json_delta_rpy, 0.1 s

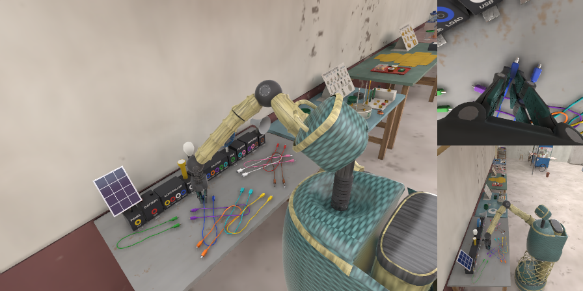R 734 35 41, 1 0 -100, -63 -77 0, 12. Base. Camera -153 532 976, 68 -51 -52, -66 -74 -14

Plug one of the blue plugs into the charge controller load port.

{"arm": {"position": {"x": -0.8, "y": -0.2, "z": 2.5}, "grip": 0.00}}
